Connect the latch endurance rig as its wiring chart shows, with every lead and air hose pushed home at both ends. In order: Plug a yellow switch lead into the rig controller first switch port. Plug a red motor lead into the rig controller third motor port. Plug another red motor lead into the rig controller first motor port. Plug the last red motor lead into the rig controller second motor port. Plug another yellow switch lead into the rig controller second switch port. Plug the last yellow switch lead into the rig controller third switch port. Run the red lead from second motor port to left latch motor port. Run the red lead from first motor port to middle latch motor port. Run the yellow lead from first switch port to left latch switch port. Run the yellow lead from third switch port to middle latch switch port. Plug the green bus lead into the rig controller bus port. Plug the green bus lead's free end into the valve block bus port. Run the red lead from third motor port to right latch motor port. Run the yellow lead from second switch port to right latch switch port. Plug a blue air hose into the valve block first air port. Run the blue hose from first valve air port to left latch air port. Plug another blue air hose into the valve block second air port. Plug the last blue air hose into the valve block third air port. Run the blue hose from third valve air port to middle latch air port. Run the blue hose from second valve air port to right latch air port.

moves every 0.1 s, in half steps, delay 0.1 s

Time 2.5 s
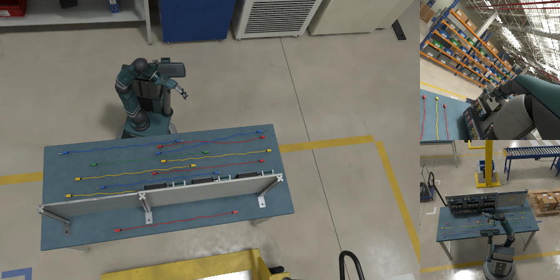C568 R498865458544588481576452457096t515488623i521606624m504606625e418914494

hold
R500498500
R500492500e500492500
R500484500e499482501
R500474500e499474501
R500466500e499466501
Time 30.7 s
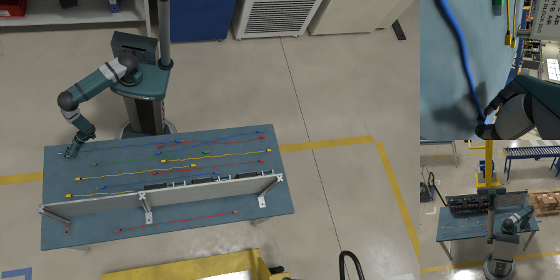C568 R331978409424564507494504400009t515530624i515564626m506543575e368851431

Rt500504500i501494500
Rt501505498i501494498m500500499
Rt502516494i503484493m500500497
Rt503525489i505476488
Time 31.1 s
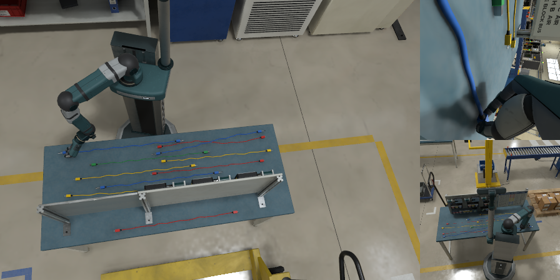C568 R331977409424564507494504400003t515533625i516559626m506543574e368851431

Rt503527489i505474488m500500497
Rm500500497
Rm500500497
R500496500m500500497
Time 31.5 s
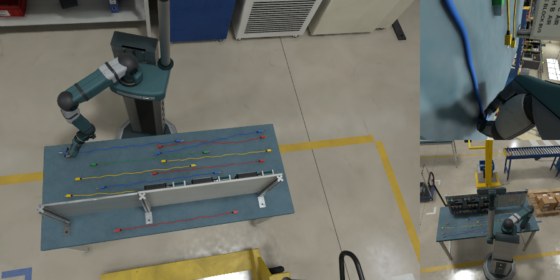C568 R331978409424564507494504400001t516535624i516558625m506544571e368851431

R500480500m500500497
R500460500
R500448500m500500497
R500448500
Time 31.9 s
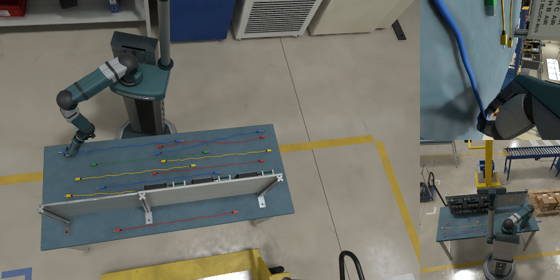C568 R331973409424565507494504400001t516535624i516558625m506544567e368847431

R500468500m500500497
R497488500
hold
Rm500501498
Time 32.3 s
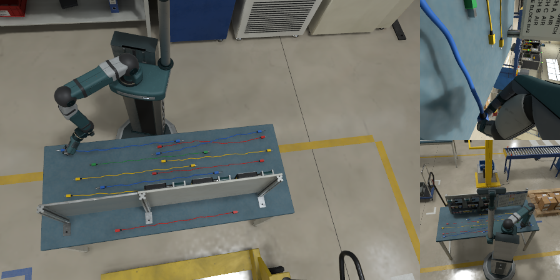C568 R332966409424565507494504400001t516535624i516558625m507544564e368840431

hold
hold
hold
R469502493503502500500
R437502487503504500500t503530486i506469484
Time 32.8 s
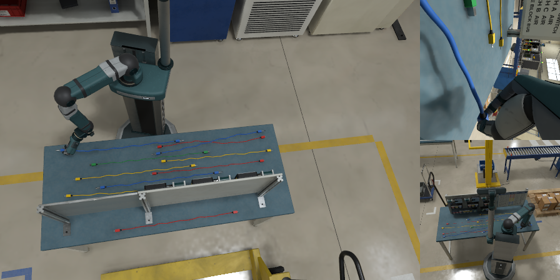C568 R331966409424565507494504400001t516535624i516558625m507545562e368840431

R413504482503506500500t504532485i507468483
R407510479503506500500t504533484i507467482
R426526484503506500500
R454542491
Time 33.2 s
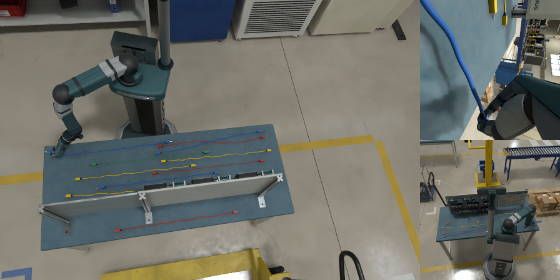C568 R313968405424564512489507401001t515536624i516558625m507545562e365842435

R479546495
R494538497
R501522499
R501508499500500500500t503525489i505474488
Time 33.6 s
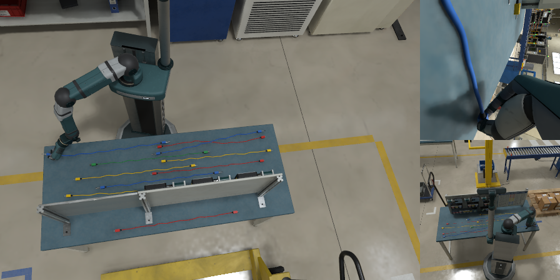C568 R308977404424564514488507401001t515536624i516558625m507545562e364851436

Rt501509497i502491497
Rt500499500i500501500
Rt500497500i499503500
Rt500495500i499504500
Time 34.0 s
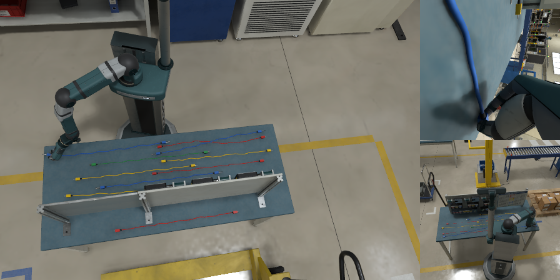C568 R309977404424564514488508401003t515534624i516560626m507545562e364852436

Rt500493500i499506499m500499505
Ri500504500m500499504
Rt500497500m500499507
Rm500500504
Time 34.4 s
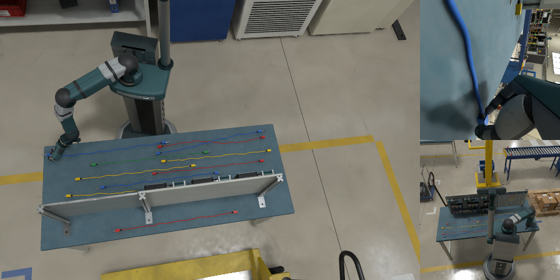C568 R309977404424564514489508401012t515528624i515566625m507544566e364852436

hold
Rm500500502
Rm500500502
hold
R503494500m499500502
R510472499m499500502
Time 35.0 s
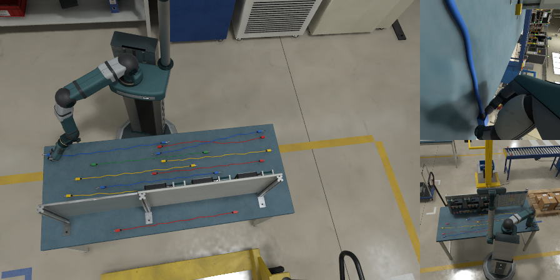C568 R309977404424564514488508401013t515527624i515566626m507544571e364852436

R524450497499498499500t500499501i500499500m500500503
R551448491497496494500t500503500i500495499m500500501
R577462486498494491500t500502500i500499500m500500501
R596478483496492487500
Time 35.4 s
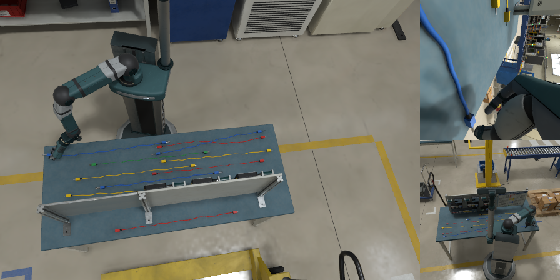C568 R314969403425565512490507401012t515527624i515565625m506543574e365843434

R604490480495492486500i499500500
R607494480495492486500i499500500
R607494480495490486500i500499500
R608496479496490484500i501500500
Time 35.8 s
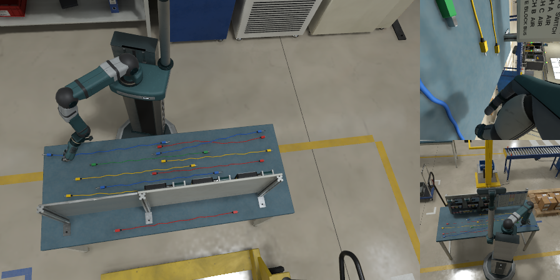C568 R336966399431572505496504400010t515529624i515564625m506543574e372836427

R610496478496490484500i500499500
R609496476498488486500t500501500
R607496478498486486500t500500501
R599496480499488487500t500501500
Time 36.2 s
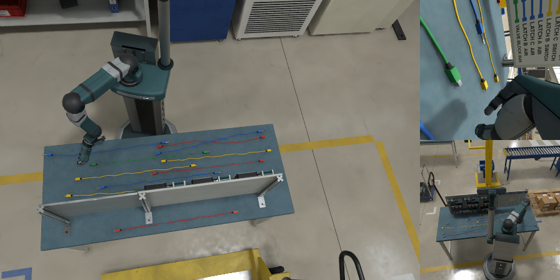C568 R359965394439579498505502400009t515529624i515564626m506543574e383833419

R583496484499490487500
R550498489499494493500
hold
hold
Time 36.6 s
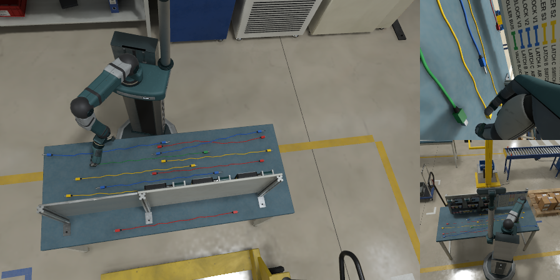C568 R375965391446584494512500401008t515530624i515564625m506543574e392831413

hold
R503520500
R503542500
R501548501
